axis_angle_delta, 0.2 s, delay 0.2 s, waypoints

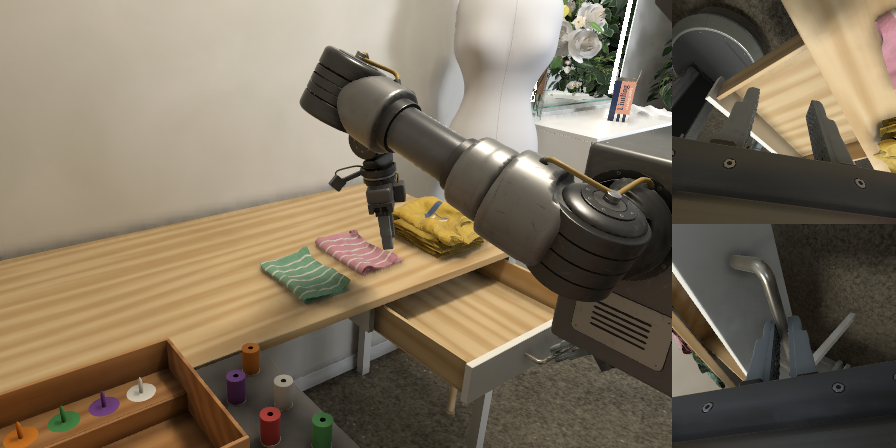R 278 -154 717, 70 20 -68, -70 -1 -72, 10. L 549 95 933, -15 -15 -98, 70 -71 0, 47. Base. Camera -209 811 1392, 73 -56 -39, -60 -80 4

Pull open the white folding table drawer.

right position: -0.4 0.4 -0.2; rotation: 0.19 0.70 0.69 1.3; gripper: 2.6
left position: 0.0 0.1 0.0; rotation: -0.76 -0.65 -0.02 0.1
base: 0.0 0.0 0.0
